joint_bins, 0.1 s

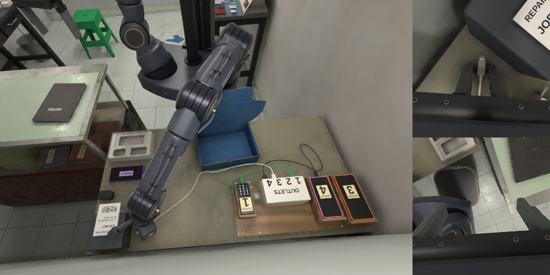R joints 62 -26 42 100 -1 92 -22, 281 -299 441, 0 0 -100, 0 -100 0, 110. L joints -10 86 -4 37 -6 40 -27, 726 8 15, 32 -25 -91, -62 -79 0, 23. Torso joints 571. Base. Camera 700 273 742, -47 -15 -87, -25 97 -4

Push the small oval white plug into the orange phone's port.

128 128 128 128 128 128 128 255 128 129 128 127 128 129 128 0 128 128 128 128
